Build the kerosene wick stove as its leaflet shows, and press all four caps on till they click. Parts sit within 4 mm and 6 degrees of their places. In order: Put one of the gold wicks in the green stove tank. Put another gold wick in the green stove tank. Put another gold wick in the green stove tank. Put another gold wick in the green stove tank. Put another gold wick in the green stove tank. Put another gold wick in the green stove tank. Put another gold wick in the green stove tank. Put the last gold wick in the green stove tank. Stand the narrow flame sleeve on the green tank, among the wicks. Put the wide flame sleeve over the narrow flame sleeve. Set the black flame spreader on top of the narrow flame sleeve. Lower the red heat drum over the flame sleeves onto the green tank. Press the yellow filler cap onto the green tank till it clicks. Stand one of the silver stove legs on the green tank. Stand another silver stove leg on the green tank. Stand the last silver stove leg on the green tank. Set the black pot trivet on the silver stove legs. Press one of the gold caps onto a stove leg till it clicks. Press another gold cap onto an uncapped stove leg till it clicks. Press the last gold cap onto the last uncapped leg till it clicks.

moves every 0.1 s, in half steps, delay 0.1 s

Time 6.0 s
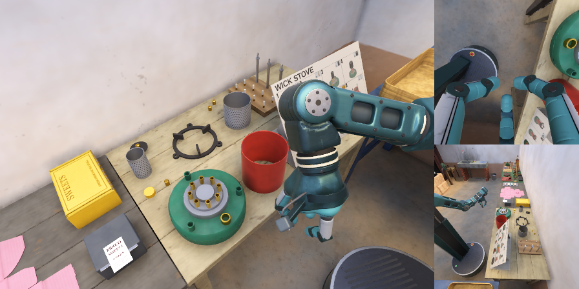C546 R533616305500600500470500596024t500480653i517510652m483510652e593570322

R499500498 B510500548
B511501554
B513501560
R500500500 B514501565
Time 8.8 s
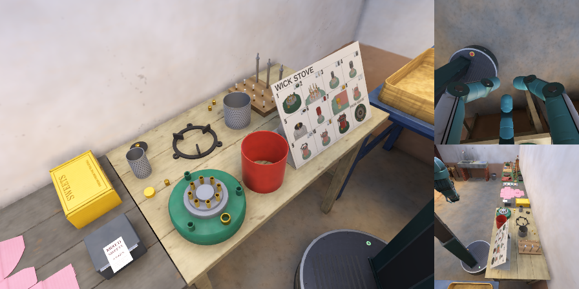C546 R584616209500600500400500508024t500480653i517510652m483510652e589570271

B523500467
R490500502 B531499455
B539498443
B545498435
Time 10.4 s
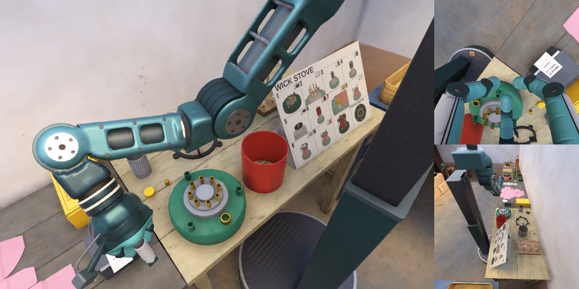C546 R450616302500600500430500572024t500480653i517510652m483510652e496570344

R504500494 B512499487
R506498492
hold
hold
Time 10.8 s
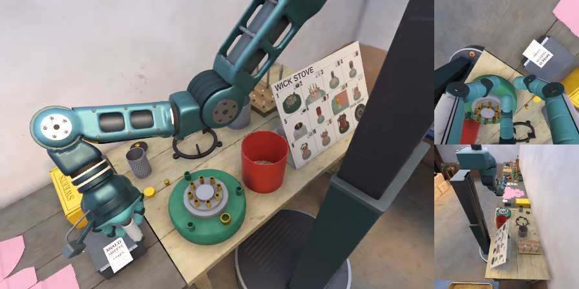C546 R448616306500600500432500573024t500480653i517510652m483510652e494570347

hold
hold
B500500500
R500508502e500508500
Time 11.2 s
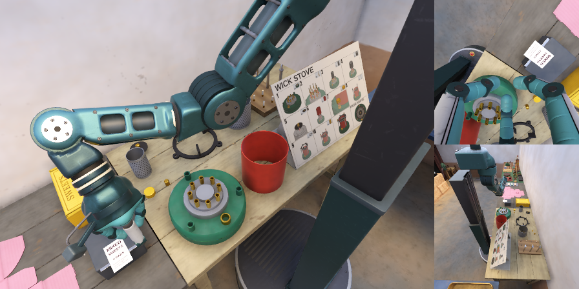C546 R448616306500600500432500573024t500480653i517510652m483510652e494570347

R502522498e500522500
R502538498e500536500
R500548500e500542500
R498550502e500544500
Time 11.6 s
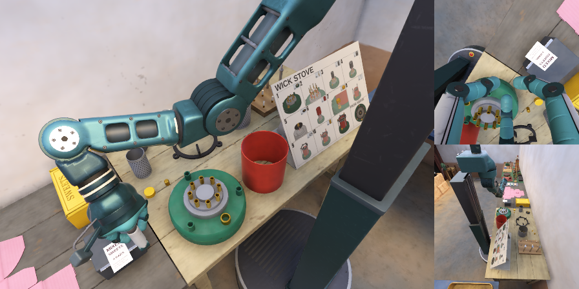C546 R448622305500600500432500573024t500480653i517510652m483510652e494574347

R498548502e500544500
R500542500e500542500
R502530498e500540500
Re498526498
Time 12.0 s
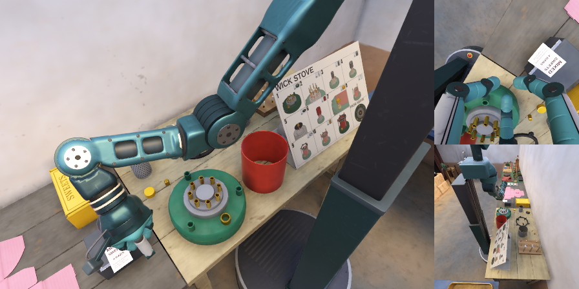C546 R448633306500600500432500573024t500480653i517510652m483510652e494586347

R500502500
hold
hold
hold
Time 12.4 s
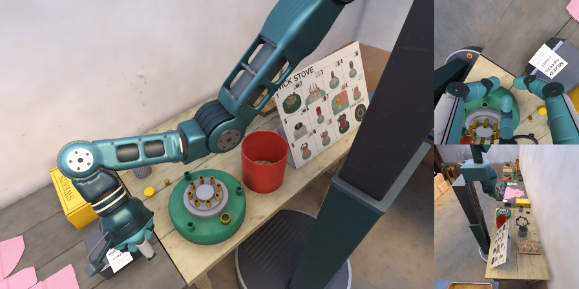C546 R448633305500600500432500573024t500480653i517510652m483510652e494587347

R500512512502500506500
R498524528504498514500
R493536552508498526500
R491542574509496534500
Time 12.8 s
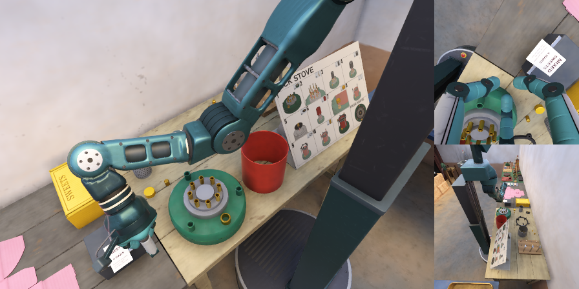C546 R447637311489599503432491572024t500480653i517510652m483510652e499592350

R490538590509492538500
R488532598509490538500
R486524604511486536500
R486518606511484534500
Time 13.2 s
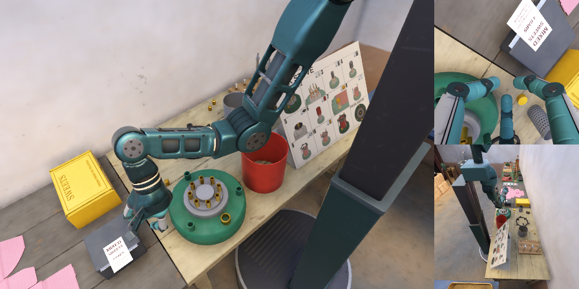C546 R443644332462592508432467566024t500480653i517510652m483510652e513603361

R488512610512480528500
R490510614512478524500
R492510614512476520500
R492510614514474518500
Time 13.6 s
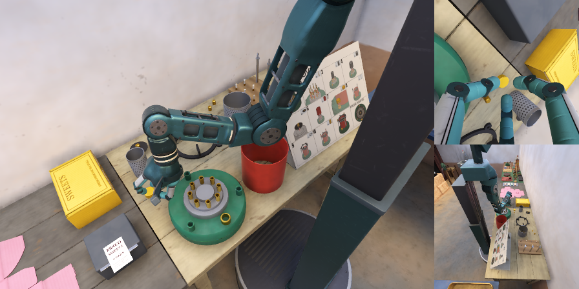C546 R441646354446584507431451554024t500480653i517510652m483510652e522607368

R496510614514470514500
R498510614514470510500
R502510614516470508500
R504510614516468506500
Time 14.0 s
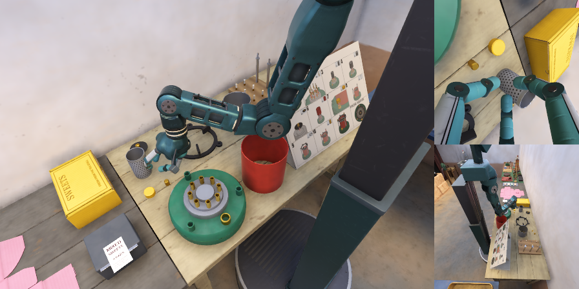C546 R440648382436577501427439530024t500480653i517510652m483510652e527608376

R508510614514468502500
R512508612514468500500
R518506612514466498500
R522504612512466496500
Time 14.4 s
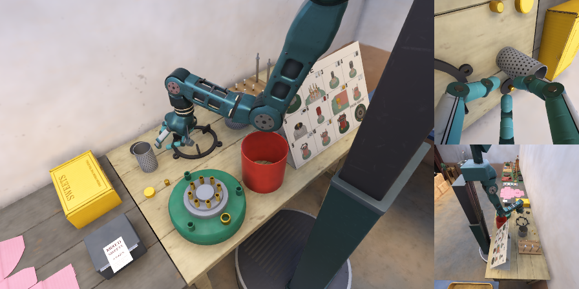C546 R443650406436577492423436505024t500480653i517510652m483510652e525607384

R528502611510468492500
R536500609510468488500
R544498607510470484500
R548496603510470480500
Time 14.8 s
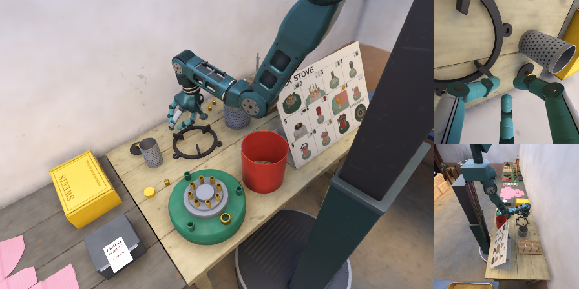C546 R451651430445582483420443482024t500480653i517510652m483510652e519603396

R554494597510472476500
R560492593510474474500
R568492589510476474500
R573494585510476474500
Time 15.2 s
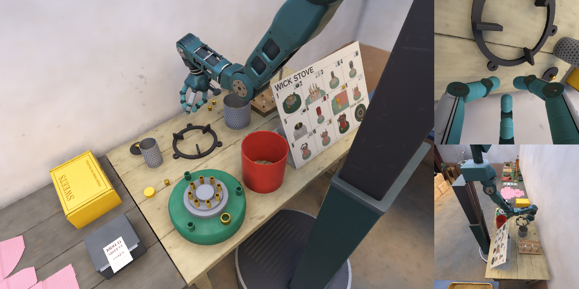C546 R465649451465591480417459462024t500480653i517510652m483510652e515597408

R577494581510476474500
R581494577510478474500
R587494574512478476500
R591496574512478478500
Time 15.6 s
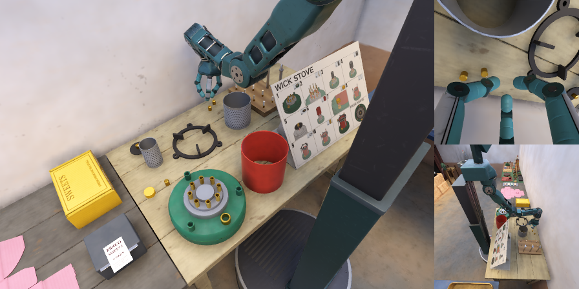C546 R483648468485597482419478445024t500480653i517510652m483510652e516593415

R591498576512478482500
R591502578512478484500
R591504582512478488500
R585508585514478492500
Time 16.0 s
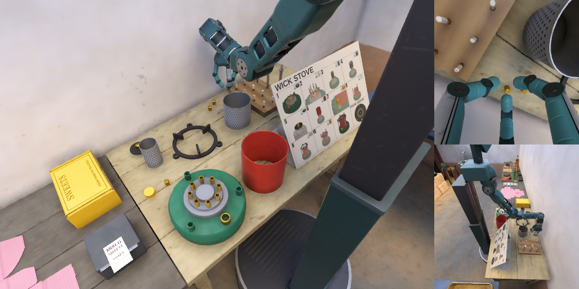C546 R503649485499599489428492431024t500480653i517510652m483510652e522592421

R576510589514478496500
R564512589514480500500
R547510573512486502500
R527508550508490504500
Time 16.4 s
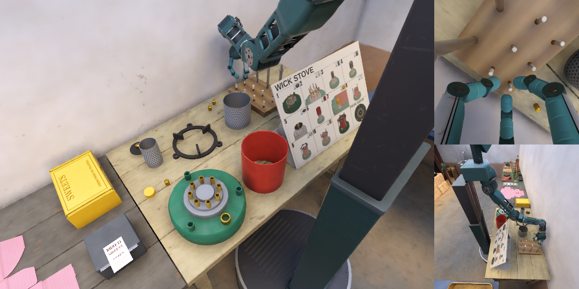C546 R518651503501600498438499421024t500480653i517510652m483510652e528588429

R510504524
R502502506
R498500500502500500500
hold
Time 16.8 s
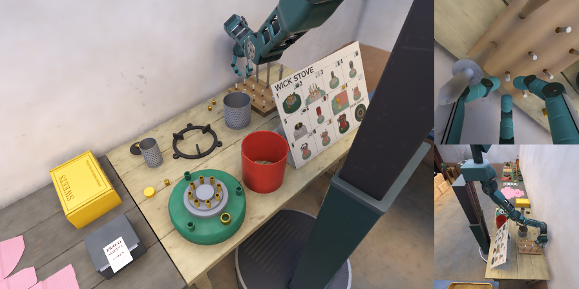C546 R519652507500600499440499420024t500480653i517510652m483510652e529586430

R498502500t500503500i498499500m502499500
R498514498t500506500i496498500m504498500
R496524498502500500500i496497500m504497500
R496530498t500506500i496497500m504497500
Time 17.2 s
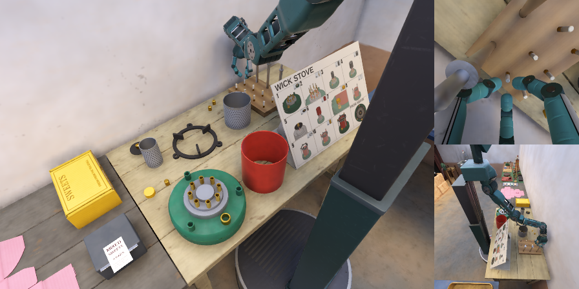C546 R519654507500600500440500420016t500485653i515508653m485508653e529586430

R498530498t500505500i495497500m505497500
R500526500t500505500i495497500m505497500
R500522500t500506500i495497500m505497500
R500514500t500506500i495497500m505497500
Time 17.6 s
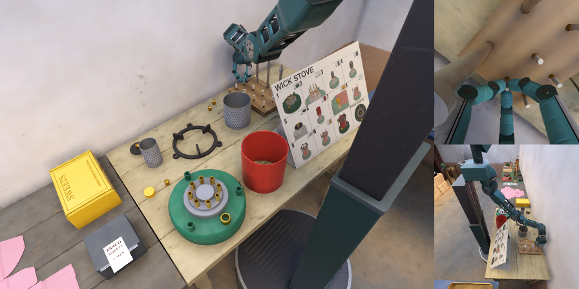C546 R519659506500600501440501420006t500490653i510506653m490506653e528586431

Rt500503498i495497497m505497497
Rt500507495i488493492m511494492
R500498500t500511492i483490487m517490487
R500480500t500512493
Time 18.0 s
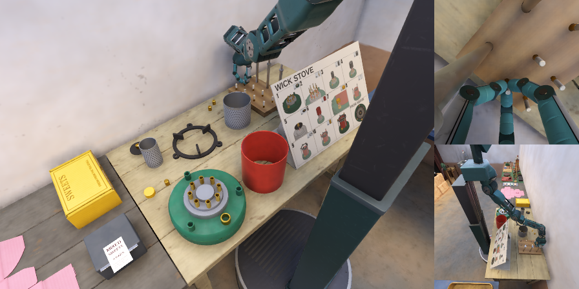C546 R519661506500600501440501420002t500492652i509505652m491505652e528585431

R500462498t500511494m516491490
R498456494500502500500i484491490
R492456488500504500500
R481446470500510500500
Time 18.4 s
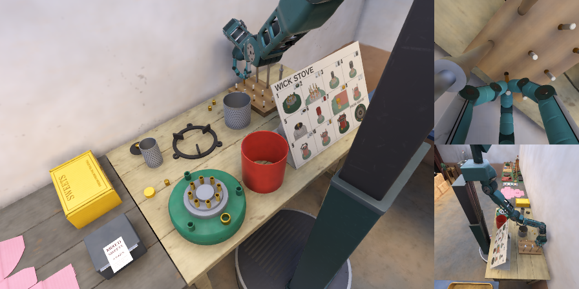C546 R518652505500600501439501421002t500493652i509505652m491505652e528588428

R467432453498518500500
R457420437498522500500
R449414427500522500500t500510494i483491489m516492490
R441418419498518500500
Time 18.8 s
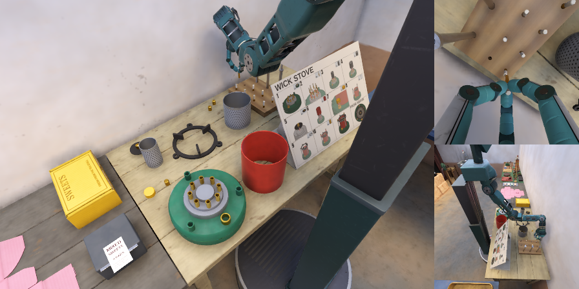C546 R510635493500600502428501430002t500493652i509505652m491505652e525592421

R433424417498510500500
R425440419498496500500
R421458421498482498500
R423482425498466498500i483491489m516492490
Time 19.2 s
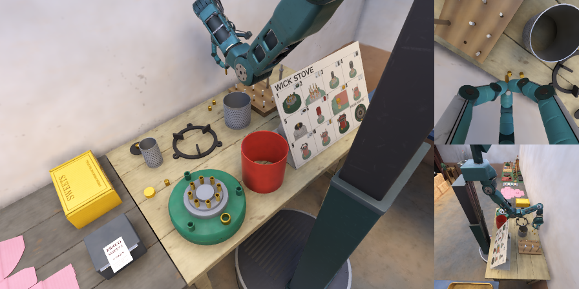C546 R494622475500600502429501429002t500493651i509505652m491505652e517594414

R429502427498452500500i483491489m516492490
R441516425498446500500i483491489m517492490
R453522421498444500500i483491489m517492490
R465522413498444500500i483491489m517492490
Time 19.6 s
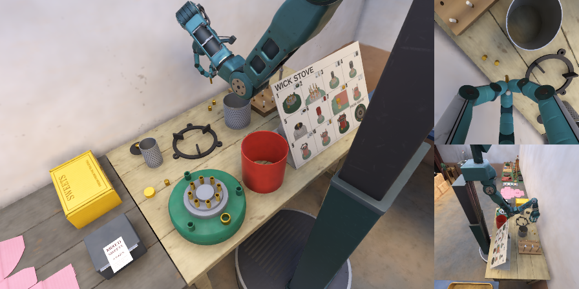C546 R481625459501600501461501408002t500493651i509505652m491505652e516599402

R476516406498448500500t500510495i483491489m517492490
R486510396500454500500i483491489m517492490
R494504390500458502500i483491489m517492490
R502502384498460500500i483491489m517492490
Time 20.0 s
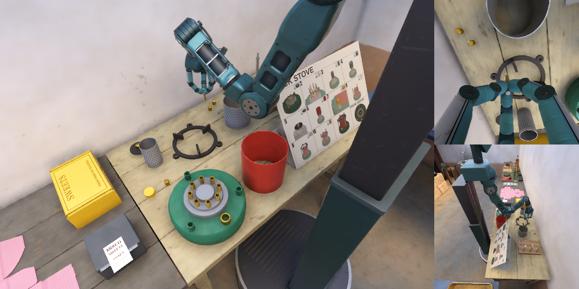C546 R477627436500600501496501400002t500493652i509505652m491505652e523606389

R504500384498460500500i482492489m517493490
R506500384498462500500i482492489m517493490
R506500384498462500500i482492489m517493490
R504502386498460500500i482492489m517493490
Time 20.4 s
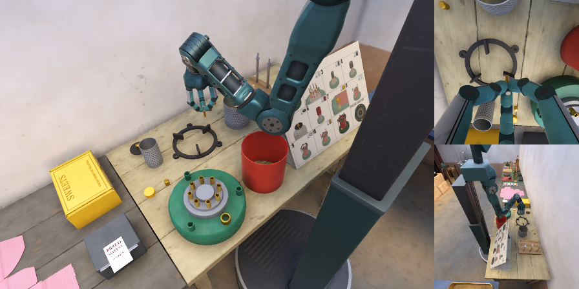C546 R479627411500600502526501403002t500493652i509505652m491505652e533610378

R500504388498458500500i482492489m517493490
R496508390498456500500i482492489m517493490
R494510392498454498500i482492489m517493490
R492510392498454498500i482492489m517493490
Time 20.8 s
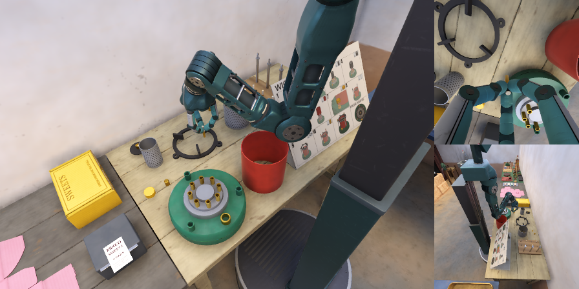C546 R478628387500600502556501417002t500493652i509505652m491505652e541611373

R490510394496452500500i482492489m517493490
R492510396496454500500i482492489m517493490
R494508402498458500500i482492489m517493490
R495504422498468500500i482492489m517493490
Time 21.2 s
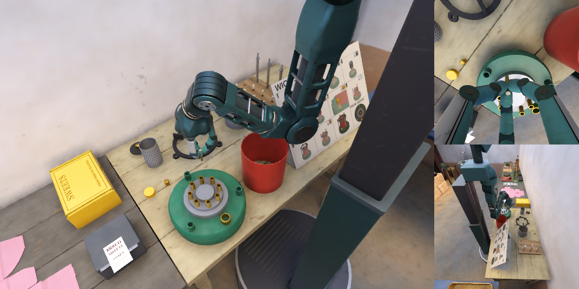C546 R477630365500600501581501441002t500493652i509505652m491505652e542611371

R497502446498480500500i482492489m517493490
R496500472498490500500i482492489m518493490
R498500492i482492489m518493490
Ri482492489m518493490
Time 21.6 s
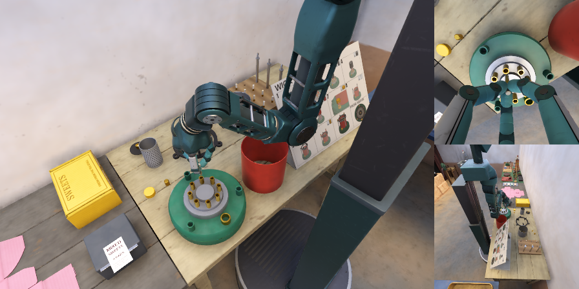C546 R477630358500600501586501449002t500493652i509505652m491505652e541611370

Ri482492489m518493489
R500502500i482492489m518494489
R498512504498500500500i482492489m518494489
R496522508i482492489m518494489
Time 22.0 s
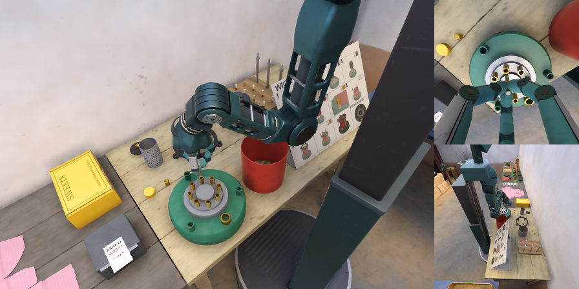C546 R476631358500600500586500449002t500493652i509505652m492505652e542611371

R498528508i482492489m518494489
R500530504i482492489m518494489
R498532500i482492489m518494490
R498530500i482492489m518494490
